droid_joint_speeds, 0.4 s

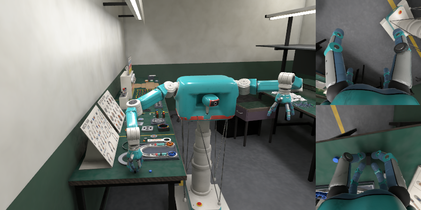R joints 51 63 -52 63 -100 80 -29, 518 -510 823, 0 0 -100, -81 -59 -1, 25, tips 0 -19 123, 19 0 124, 0 20 123, -19 0 124. L joints 65 81 -39 114 -78 107 -40, 394 359 1071, 0 0 -100, 0 -100 0, 126, tips 0 73 123, 73 0 123, 0 -73 123, -73 0 123. Torso joints 436. Base. Camera 1563 -414 1516, -95 3 -30, 4 100 -2

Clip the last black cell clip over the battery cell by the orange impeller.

[0.00, 0.00, 0.00, 0.00, 0.00, 0.00, 0.00, 1.00, 0.000, 0.009, -0.001, -0.010, 0.000, 0.001, 0.000, -0.011, 0.000, 0.010, 0.000, 0.001, 0.00, 0.00, 0.00, 0.00, 0.00, 0.00, 0.00, 0.00, 0.000, 0.000, 0.000, 0.000, 0.000, 0.000, 0.000, 0.000, 0.000, 0.000, 0.000, 0.000, 0.000, 0.000, 0.000, 0.000]
